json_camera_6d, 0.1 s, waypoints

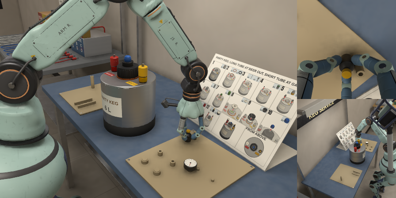R 144 130 938, -1 90 44, 70 -31 65, 21, tips 0 -18 147, 16 9 147, -16 9 147. Base. Camera 556, 1 -90 -43
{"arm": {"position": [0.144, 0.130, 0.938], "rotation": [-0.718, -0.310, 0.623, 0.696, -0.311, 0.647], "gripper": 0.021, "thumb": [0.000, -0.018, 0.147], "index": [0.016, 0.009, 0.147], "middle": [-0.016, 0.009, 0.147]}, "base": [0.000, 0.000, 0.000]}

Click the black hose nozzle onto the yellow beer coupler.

{"arm": {"position": [0.144, 0.118, 0.932], "rotation": [-0.726, -0.307, 0.616, 0.688, -0.312, 0.655], "gripper": 0.006, "thumb": [0.000, -0.010, 0.144], "index": [0.006, 0.003, 0.142], "middle": [-0.006, 0.003, 0.142]}, "base": [0.000, 0.000, -0.001]}
